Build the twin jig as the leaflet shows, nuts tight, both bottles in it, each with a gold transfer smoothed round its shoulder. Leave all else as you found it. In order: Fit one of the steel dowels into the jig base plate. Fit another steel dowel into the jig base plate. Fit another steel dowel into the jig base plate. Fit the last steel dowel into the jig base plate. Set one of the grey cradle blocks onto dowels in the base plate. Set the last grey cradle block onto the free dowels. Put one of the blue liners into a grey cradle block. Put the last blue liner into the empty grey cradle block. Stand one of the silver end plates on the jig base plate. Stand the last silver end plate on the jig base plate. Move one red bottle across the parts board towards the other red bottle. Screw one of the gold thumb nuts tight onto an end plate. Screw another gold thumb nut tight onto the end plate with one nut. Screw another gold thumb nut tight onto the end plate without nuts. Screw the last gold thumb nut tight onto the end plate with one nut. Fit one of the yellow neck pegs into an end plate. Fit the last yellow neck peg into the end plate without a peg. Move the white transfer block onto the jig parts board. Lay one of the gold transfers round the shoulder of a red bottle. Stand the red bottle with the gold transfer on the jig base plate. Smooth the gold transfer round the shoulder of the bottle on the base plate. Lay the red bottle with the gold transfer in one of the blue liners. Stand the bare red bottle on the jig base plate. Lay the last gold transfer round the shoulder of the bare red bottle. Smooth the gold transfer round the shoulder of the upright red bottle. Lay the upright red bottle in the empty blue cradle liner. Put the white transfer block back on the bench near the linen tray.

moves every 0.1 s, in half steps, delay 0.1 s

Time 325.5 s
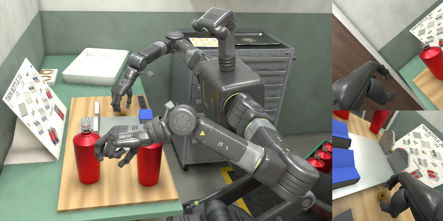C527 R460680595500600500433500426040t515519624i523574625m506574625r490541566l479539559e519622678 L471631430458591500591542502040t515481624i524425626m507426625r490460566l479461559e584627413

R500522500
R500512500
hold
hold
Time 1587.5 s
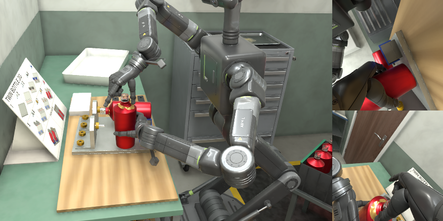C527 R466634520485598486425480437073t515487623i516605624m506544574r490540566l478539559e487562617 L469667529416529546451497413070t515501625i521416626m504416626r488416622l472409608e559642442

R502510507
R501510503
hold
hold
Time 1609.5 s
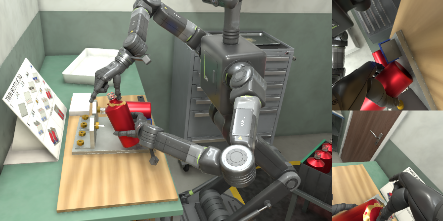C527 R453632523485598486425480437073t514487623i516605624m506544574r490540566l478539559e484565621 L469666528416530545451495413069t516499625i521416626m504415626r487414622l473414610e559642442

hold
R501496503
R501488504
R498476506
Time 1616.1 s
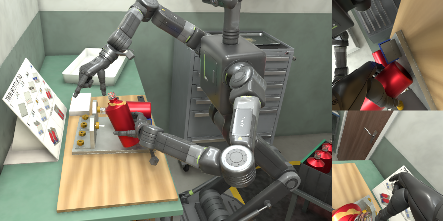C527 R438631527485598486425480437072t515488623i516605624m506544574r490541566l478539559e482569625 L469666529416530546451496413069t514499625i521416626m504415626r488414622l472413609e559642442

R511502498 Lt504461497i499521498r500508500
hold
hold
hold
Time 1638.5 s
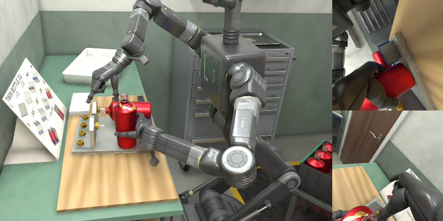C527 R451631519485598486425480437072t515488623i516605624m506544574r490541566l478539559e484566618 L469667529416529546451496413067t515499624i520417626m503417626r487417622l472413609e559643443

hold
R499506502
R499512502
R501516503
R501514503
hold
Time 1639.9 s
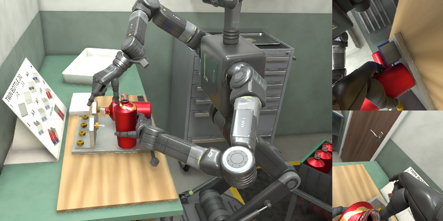C527 R451635522485598486425480436071t514489623i516605624m506544574r490541566l478539559e483568619 L469667529416528546451496413067t515499624i520417626m503418626r487417622l472413609e559643443

R504500508 Lt501438483l502509502
Rt503497499
hold
Rt504498500
Rt504498500
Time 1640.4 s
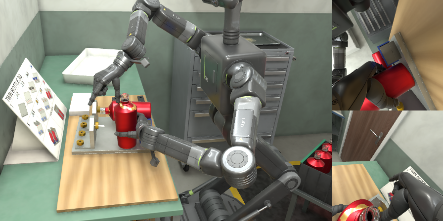C527 R452635522485598486426480436072t515488623i516605624m506544574r490541566l478539559e483568620 L469667529416528546451495413067t515499624i520417626m503418626r487417622l472412609e559643443

Rt503498500
hold
hold
hold
hold
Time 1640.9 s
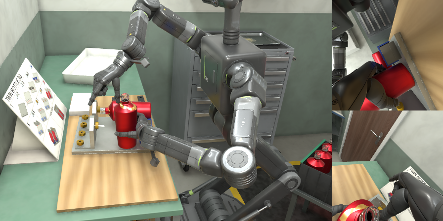C527 R452635522485598486426480436072t515488623i516605624m506544574r490541566l478539559e483568620 L469667529416528546451495413067t515499624i520417626m503418626r487417622l472412609e560643443

hold
R501492504
R499484502 Lt500438483m502521494l502509502
R498482499e508488496
R498486495t499501500
R497490490t498501500
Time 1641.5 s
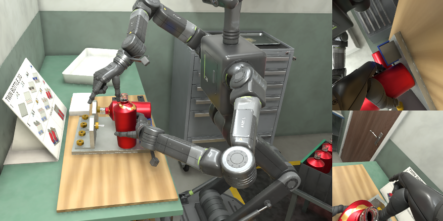C527 R452633522485598486426480436074t518486623i516605624m506544574r490541566l478539559e484566619 L469667529416528546451496413067t515499624i520417626m504417626r487417622l472412609e559643443

R497492486t498501500
R498496489
R501502492
R501512496
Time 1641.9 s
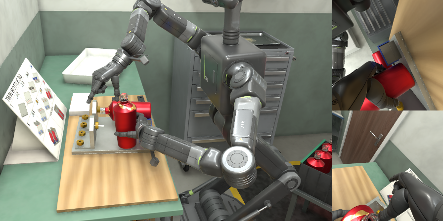C527 R451632519485598486425480437072t516487623i516605624m506544574r490541566l478539559e484566617 L469667529416528546451496413067t515499624i520417626m504417626r487417622l472412609e559643443

R501520498
R499516502
R501506503
R501494503
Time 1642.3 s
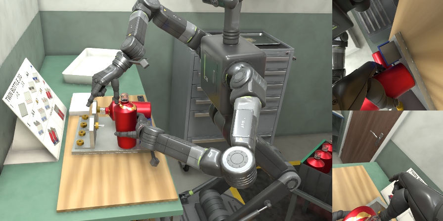C527 R451634518485598486426480436072t513488623i516605624m506544574r490540566l478539559e483568616 L469667529416528546451496413067t515499624i520417626m504417626r487417622l472412609e559643443

R502486501
R501482496
R501488492
R502506494e502498488
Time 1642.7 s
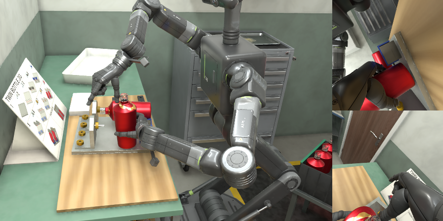C527 R451632518485598486425480437072t515488623i516605624m506544574r490541566l478539559e484567616 L469667529416528546451496413067t515499624i520417626m504417626r487417622l472412609e559643443

R501520498 Lt499438483l504509502
R499514502
hold
R501494504
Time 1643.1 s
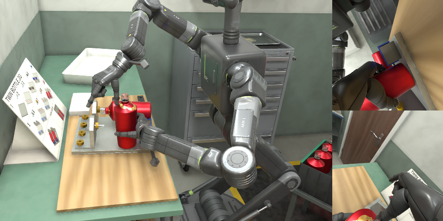C527 R452634517485598486425480436071t514488623i516605624m506544574r490540566l478539559e484567615 L469667529416528546451496413067t515499624i520417626m504417626r487417622l473411609e559643443

R501486503t502499500
R501484496 Ll502511502
R503490491
R503506492
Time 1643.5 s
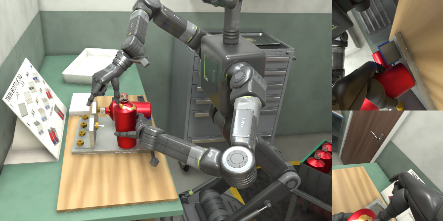C527 R452632516485598486425480437072t515487623i516605624m506544574r490541566l478539559e484567614 L469667529416528546451496413067t515499624i520417626m504417626r487417622l473412609e559643443

R501518498
R499516502
R501506503
R503496503t500499500
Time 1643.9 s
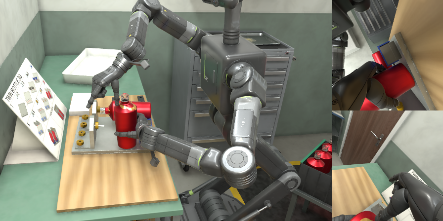C527 R452634515485598486425480437071t515489623i516605624m506544574r490541566l478539559e484568613 L469667529416528546451496413067t515499624i520417626m504417626r487417622l473412609e559643443

R501486503 Ll500509502
R503484497
R505490493
R506506494e502500488
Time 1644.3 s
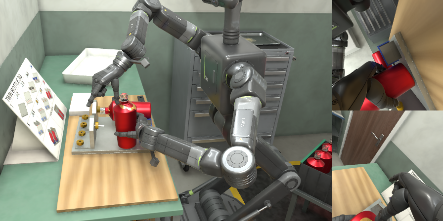C527 R452632515485598486425480437072t515488623i516605624m506544574r490541566l478539559e484567613 L469667529416528546451496413067t515499624i520417626m504417626r487417622l472412609e559643443

R503518499e500504489
R499516502e498506495
R501506504e499502497
R501494504e502496501
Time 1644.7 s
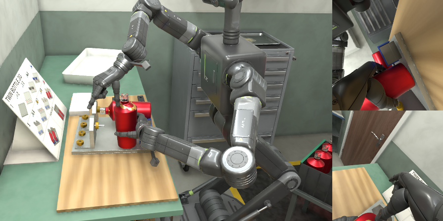C527 R453634514485598486425480437071t515489623i516605624m506544574r490541566l478539559e484568612 L469667529416528546451496413067t514499624i520417626m504417626r487417622l472412609e559643443

R501486503
R503484497t501497499
R506490494t501499500
R506506494
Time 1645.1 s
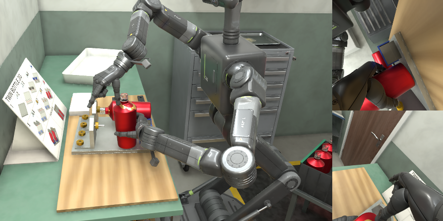C527 R453632513485598486425480437072t515487623i516605624m506544574r490541566l478539559e485567611 L469667529416528546451496413067t514499624i520417626m504417626r487417622l472412609e559643443

R503518499
R501516503
R501506504t499500500
R499498504
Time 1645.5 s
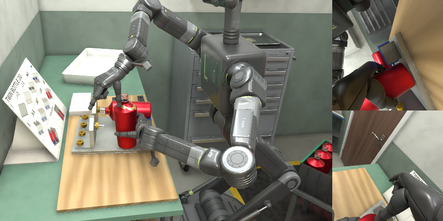C527 R454634513485598486425480437072t516488623i516605624m506544574r490541566l478539559e485567611 L469667529416528546451496413067t514499624i520417626m504417626r487417622l472412609e559643443

R499488502
R505486498
R510490495
R510506497
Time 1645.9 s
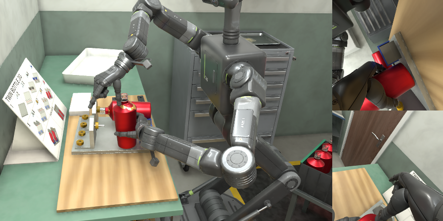C527 R455633512485598486425480437072t515488623i516605624m506544574r490541566l478539559e485567610 L469667529416528546451496413067t514499624i520417626m504417626r487417622l472412609e559643443

R504518499e501502492
R501516503
hold
R499496504
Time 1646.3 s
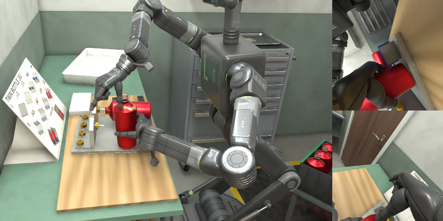C527 R456634511485598486425480437070t515489624i516605624m506544574r490541566l478539559e485567609 L469667529416528546451496413067t514499624i520417626m504417626r487417622l472412609e559643443

R499486504t500498499
R499486502t500497499
Rt500499500 L500504500
hold
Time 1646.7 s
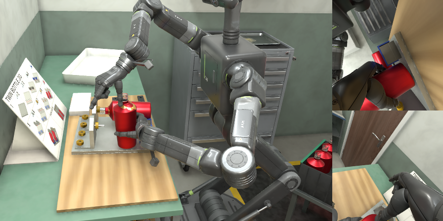C527 R455633512485598486425480437073t515487623i516605624m506544574r490540566l478539559e485566610 L469667529416528546451496413067t514499624i520417626m504417626r487417622l472412609e559643443

hold
R501498503
R501494503
R500484500
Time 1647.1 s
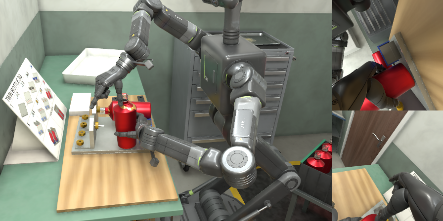C527 R455632512485598486425480437072t515488623i516605624m506544574r490541566l478539559e486566610 L469667529416528546451496413067t514499624i520417626m504417626r487417622l472412609e559643443

R498472499
R498458499
R497448501
R494446506e512480509
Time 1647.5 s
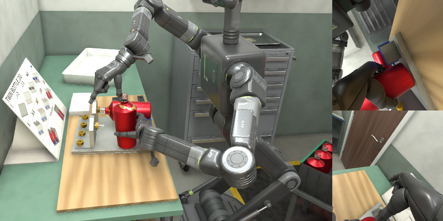C527 R455625511485598486425479437072t515488623i516605624m506544574r490541566l478539559e487564611 L469667529416528546451496413067t514499624i520417626m504417626r487417622l472412609e559643443

R486456516e508484518
R472474530e499496527
R465490538e491506531 L499504502
R465496538e491508531 Lt501438483i501534492m500521494l501510502
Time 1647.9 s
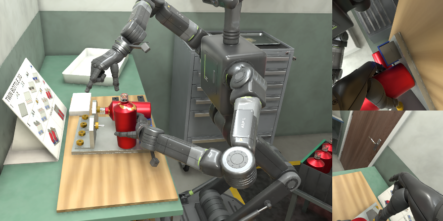C527 R450619516485598486425479437072t515488623i516605624m506544574r490541566l478539559e487562616 L469667529416528546451496413067t514499624i520417626m504417626r487417622l472412609e559643443

R475498529e494506523
hold
R498498506
hold
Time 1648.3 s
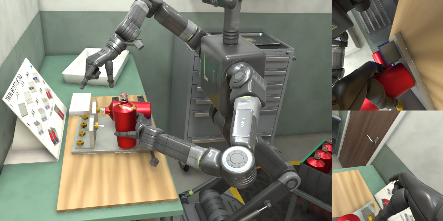C527 R446619520485598486425480437072t515488623i516605624m506544574r490541566l478539559e486563619 L469667529416528546451496413067t514499624i521417626m503417626r487417622l472412609e559643443

hold
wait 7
R520500497
R542500490
R556500486
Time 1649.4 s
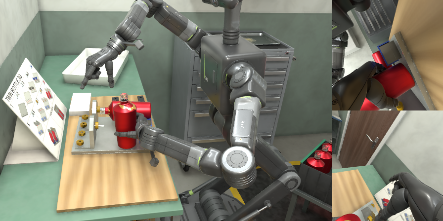C527 R449619519485598486425480437072t515488623i516605624m506544574r490541566l478539559e487562618 L469667529416528546451496413067t514499624i521417626m503418626r487417622l472412609e559643443

R558498487
R558500487e518478485
R555500488e519478482
R553506489e515484482
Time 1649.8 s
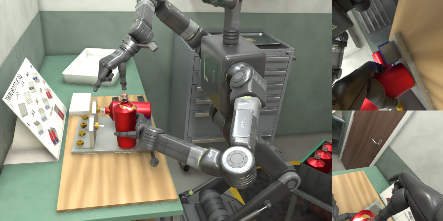C527 R461619516485598486425479437072t515488623i516605624m506544574r490541566l478539559e490558615 L469667529416528546451496413067t514499624i521417626m503418626r487417622l472412609e559643443

R546512491e511490483
R527522495
R508530501
R501536504
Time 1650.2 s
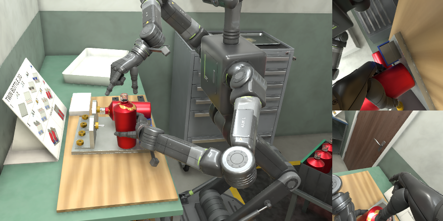C527 R469622514484598486425479437072t515488623i516605624m506544574r490541566l478539559e491558612 L469667529416528546451496413067t514499624i521417626m503418626r487417622l472412609e559643443

R499534504
R497530501
R497526501
R499522504
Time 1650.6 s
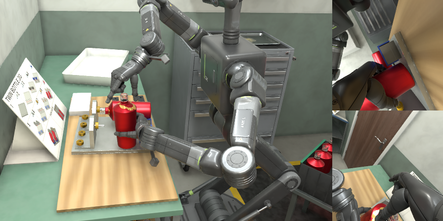C527 R469630514485598486425480437072t515488623i516605624m506544574r490541566l478539559e489561611 L469667529416528546451496413067t514499624i521417626m503418626r487417622l472412609e559643443

R499518504
R499518502e498504493
R499516502
R501508503
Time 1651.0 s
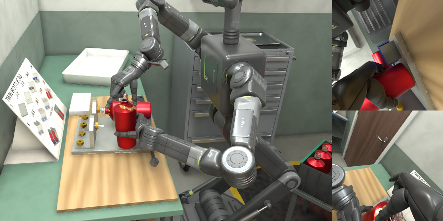C527 R468634514485598486425480437072t515488623i516605624m506544574r490541566l478539559e488562610 L469667529416528546451496413067t514499624i521417626m503418626r487417622l472412609e559643443

hold
hold
hold
R499502502
R499508502 Lt502438484i499534492m502521494
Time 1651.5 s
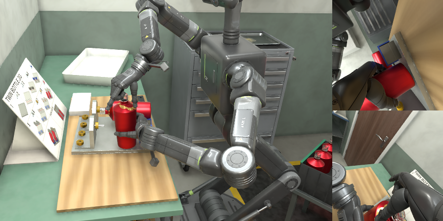C527 R468635514485598486425479437072t515488623i516605624m506544574r490541566l478539559e488562610 L469667529416528546451496413067t514499624i521417626m503418626r487417622l472412609e559643443

R499512502
R499510502
R499508502
hold
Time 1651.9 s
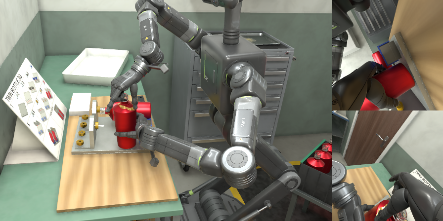C527 R468637514485598486425480437073t516486623i516605624m506544574r490541566l478539559e487563609 L469667529416528546451496413067t515499624i520417626m504417626r487417622l472412609e559643443

R498502506t499502501
R496500505
R494500506
R494498506t498502501
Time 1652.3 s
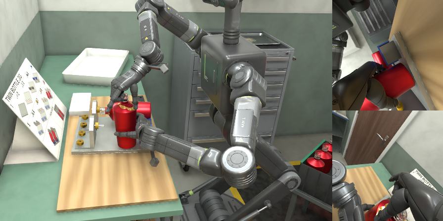C527 R468637514485598486425480437073t517486623i516605624m506544574r490541566l478539559e487563610 L469667529416528546451496413067t515499624i520417626m504417626r487417622l472412609e559643443

R494498506t497503501
R494498506t496503501
R494498506t495503501
hold
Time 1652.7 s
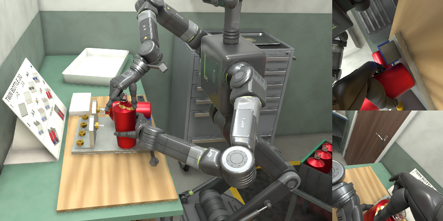C527 R467636515485598486425480437073t518487623i516605624m506544574r490541566l478539559e487563611 L469667529416529546451496413067t515499624i520417626m504417626r487417622l472413609e559643443

R496498505t494503501
Rt494503501
Rt493503500
hold
Rt493504501
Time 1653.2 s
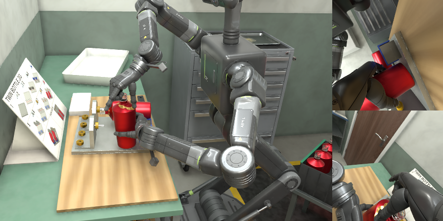C527 R467636515485598486425480437072t516487623i516605624m506544574r490541566l478539559e487563611 L469667529416529546451496413067t515499624i520417626m504417626r487417622l472413609e559643443

hold
hold
Rt493504500
hold
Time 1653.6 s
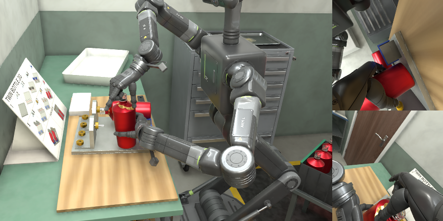C527 R467636515485598486425480437072t516488623i516605624m506544574r490541566l478539559e487563611 L469667529416529546451496413067t515499624i520417626m504417626r487417622l471413609e559643443

hold
R497498503
R497496503
R497494503
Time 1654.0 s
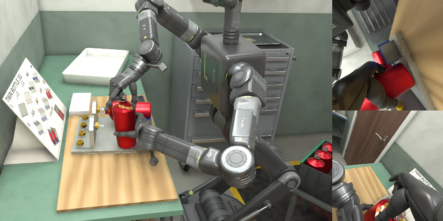C527 R467636515485598486425480437072t514488623i516605624m506544574r490541566l478539559e487563611 L469667529416529546451496413067t515499624i520417626m504417626r487417622l471413609e559643443

R496496505t495503501
R496496505
R496498505t497503501
R496498505t498502500
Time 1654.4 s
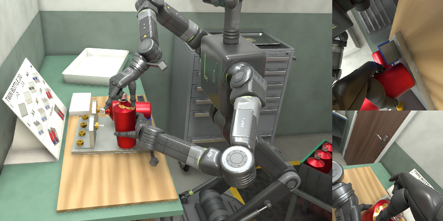C527 R467635516485598486425480437071t513489623i516605624m506544574r490541566l478539559e487563612 L469667529416529546451496413067t515499624i520417626m504417626r487417622l472413609e559643443

R495498507
hold
R498498506t500501500
hold
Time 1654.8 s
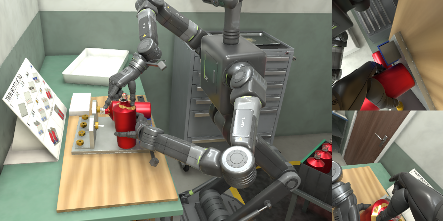C527 R466635516485598486425480437070t513489623i516605624m506544574r490541566l478539559e487563613 L469667529416529546451496413067t515499624i520417626m504418626r487417622l472413609e559643443

hold
R499496502t501500500
R501492503
hold
R502496501t501499500
